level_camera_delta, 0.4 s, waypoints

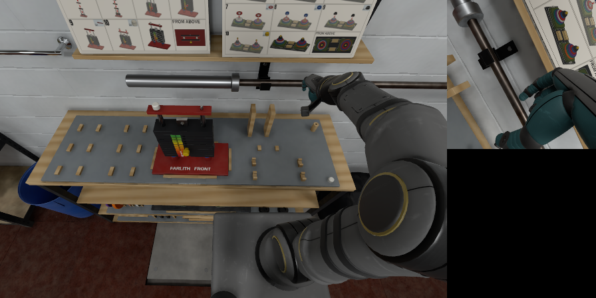R 264 439 473, 19 94 28, -19 -24 95, 36, tips 13 6 104, 13 73 106, 5 37 62. Base. Head 0 57. Camera 787, 0 84 54, 100 0 0

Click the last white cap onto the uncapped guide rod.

R613601447483520496501t500500500i500500500m500500500 B500500500
